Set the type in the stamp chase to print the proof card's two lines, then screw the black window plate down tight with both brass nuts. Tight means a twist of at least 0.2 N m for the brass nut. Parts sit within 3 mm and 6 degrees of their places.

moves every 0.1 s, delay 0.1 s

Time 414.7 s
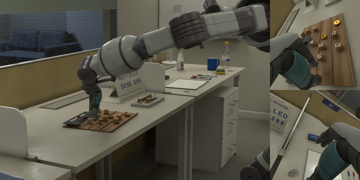C511 R581559894499600500419499559119t521486652i530630654m506630655e700557914 L456617708500600500508500400013t521465653i523419655m509446593e545520632

L506496531
L505502525
L503507515
L501508506
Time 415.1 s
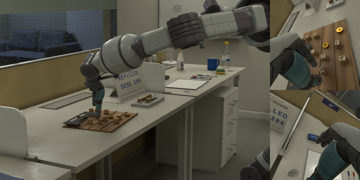C511 R581559894499600500419499559119t521486652i530630654m506630655e700557914 L459617719500600499508499400013t521466653i523419655m509446593e543521634

L500506501
hold
hold
hold
L502503502500501500500
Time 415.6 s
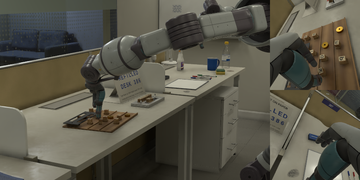C511 R581559894499600500419499559119t521486652i530630654m506630655e700557914 L459618719500600500508500400013t521466653i523419655m509446593e542522634

L504506504
L504510504
L502512502
L500512500
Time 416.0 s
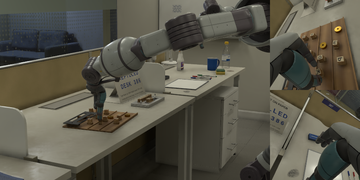C511 R581559894499600500419499559119t521486652i530630654m506630655e700557914 L460621720500600500507500400013t521466653i523419655m509446593e542522635

L500509499
L500505499
hold
hold
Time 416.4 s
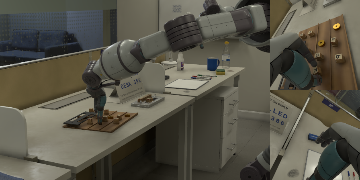C511 R581559894499600500419499559119t521486652i530630654m506630655e700557914 L460624720500600500507500400013t521466653i523419655m509446593e541523636

hold
Lt500496500i500505500
Lt500494500i501507500
Li501507500
Lt500495500i501507500
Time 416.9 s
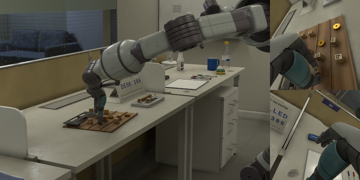C511 R581559894499600500419499559119t521486652i530630654m506630655e700557914 L460624720500600500507500400006t521461653i524424656m509446593e541523636

Lt500499500i500503499
Lt501495498i501507497m500500499
Lt501489497i502511496m500501496
Lt502485495i503514495
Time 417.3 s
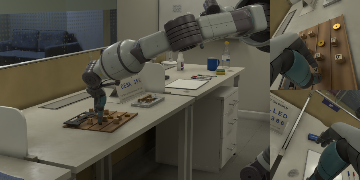C511 R581559894499600500419499559119t521486652i530630654m506630655e700557914 L460624720500600500507500400004t521461653i524427655m509446591e541523636

Li502513496m500500496
Lm500500496
Li502514496m500500496
L500499500t501487497m500500496
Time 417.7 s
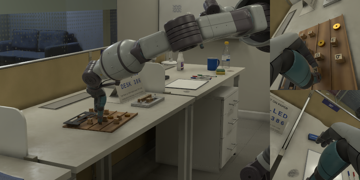C511 R581559894499600500419499559119t521486652i530630654m506630655e700557914 L460624720500600500507500400002t521459652i524426655m509446586e541523636

hold
Lm500500496
L500497500
L500492500t502487496m500500497
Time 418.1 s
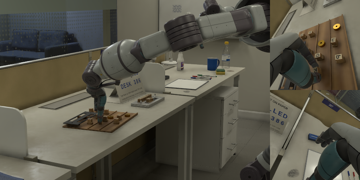C511 R581559894499600500419499559119t521486652i530630654m506630655e700557914 L460623720500600500507500400003t521459653i525427655m509446582e541523635

L500484502m500499498
L502476504
L507474513500498500500
L516478526500495499500t503487496m500499499
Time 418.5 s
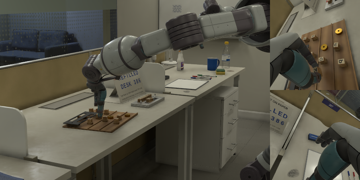C511 R580559894499600500419499559119t521486652i530630654m506630655e700557914 L461615722500600500508500400003t521459653i525427655m509445580e543521633

L523485540499491499500
L528491550498487500500e498496501
L531495555497484500500e494497506
L532496555497483500500e491498509
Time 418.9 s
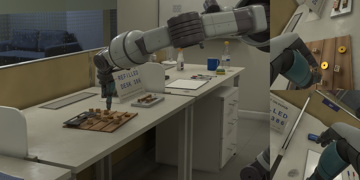C511 R581559894499600500419499559119t521486652i530630654m506630655e699557914 L471611740501600496524496403003t522459653i525427655m509444579e542520634

L531497553498483500500e488500513
L530497553498483501500e484500518
L530497553498483501500
L532498555497483501500
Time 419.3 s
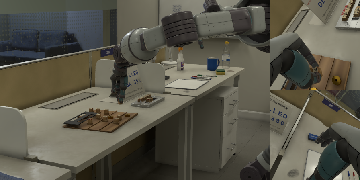C511 R581559894499600500419499559119t521486652i530630654m506630655e699557914 L484610761502600492546492412003t522459653i525427655m509444579e536520641

L533498558497482501500
L534498560497481501500
L535498560497480501500e467507558
L535498560496481502500
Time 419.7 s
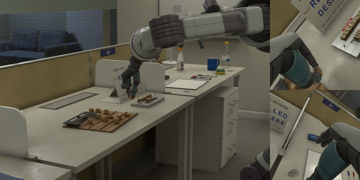C511 R581559894499600500419499559119t521486652i530630654m506630655e699557914 L498609785504599489568489427003t522459653i525427655m509444579e524523660

L535498561496481502500
L535499561496481502500e473513581
L535499560495481502500e477510587
L533501557495483503500e483508586
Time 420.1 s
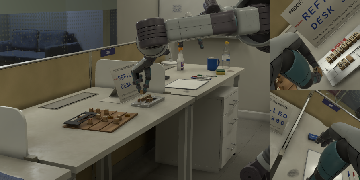C511 R580559894499600501419499559119t521486652i530630654m506630655e699557914 L511608809504599485585488448003t522459653i525427655m509444579e513527691

L532505553496486502500e490510580
L525510542497490502500
L518516530498494501500
L510517515
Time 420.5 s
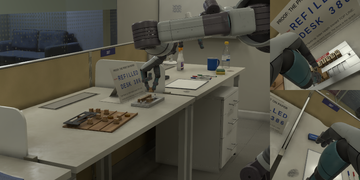C511 R581559894499600500419499559119t521486652i530630654m506630655e699557915 L522612826505598481592488462003t522459653i525427655m509444579e511532717

L503514505
L500508500
hold
hold
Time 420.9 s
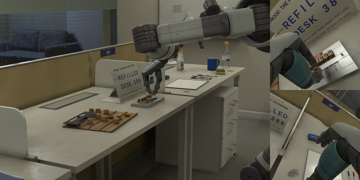C511 R581559894499600500419499559119t521486652i530630654m506630655e699557914 L523615828505598481592488463003t522459653i525427655m509444579e511535719

L500500500
hold
L500501499500499501500
L499503499500498504500t503487496i501514495
L499505499500497506500
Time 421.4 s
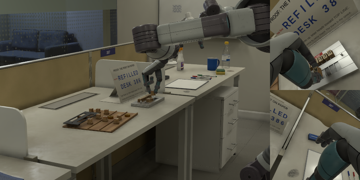C511 R581559894499600500419499559119t521486652i530630654m506630655e699557914 L523616827504598481592489463003t522459653i525427655m509444579e511535720

L500506499
L501506499
L500506499e500499502
L500506499
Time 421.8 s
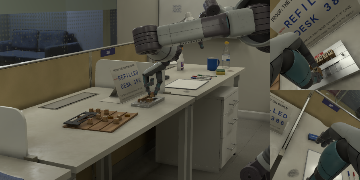C511 R581559894499600500419499559119t521486652i530630654m506630655e699557914 L522618827500598481594494465004t522460653i524427655m509444579e511536721

L500506499
L500506499
L500505500
L500505501
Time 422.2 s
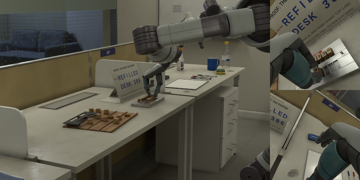C511 R581559894499600500419499559119t521486652i530630654m506630655e699557914 L522620827500598481594494465004t522460653i524427655m509444579e511537721

L500503502
L499502502501500500500
L499501500506500501500
L500502496510499502500
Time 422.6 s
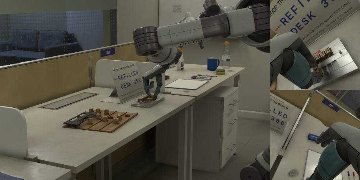C511 R581559894499600500419499559119t521486652i530630654m506630655e699557914 L522621828500598482594494465004t522460653i524427655m509444579e512538720

L500503494512499501500
L500503495510500500500
L500503497507500499500
hold
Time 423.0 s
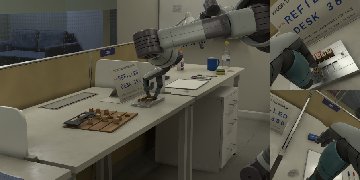C511 R581559894499600500419499559119t521486652i530630654m506630655e699557914 L522622826498600496594500466004t522460653i524427655m509444579e512541711

L500500500
hold
hold
Lt502488497i502512496
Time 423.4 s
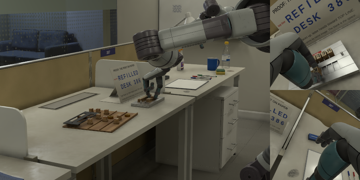C511 R581559894499600500419499559119t521486652i530630654m506630655e699557914 L522623826499600498594500466004t522460653i524427655m509444579e512541711

Lt501495499i501505499
Lt500501500i500499500
L501500500
Lt500501500
